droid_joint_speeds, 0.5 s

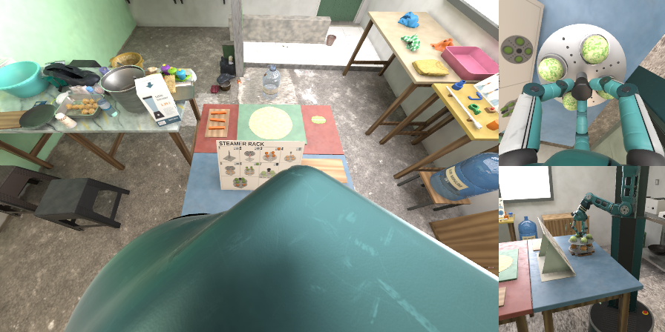R joints 103 -6 115 27 -79 138, 59 -308 147, 0 1 -100, -51 86 1, 29, tips 0 -23 151, 19 11 151, -20 12 152. Torso joints 839. Base. Head -52 62. Camera 70 -50 914, 29 -37 -88, -79 -62 0

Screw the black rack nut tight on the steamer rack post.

[-0.07, -0.05, 0.03, -0.22, 0.16, 0.37, 0.79, 0.000, -0.024, 0.010, 0.034, 0.018, 0.016, -0.036, 0.020, 0.018, 0.000, 0.000, 0.000, 0.000, 0.00, 0.00]
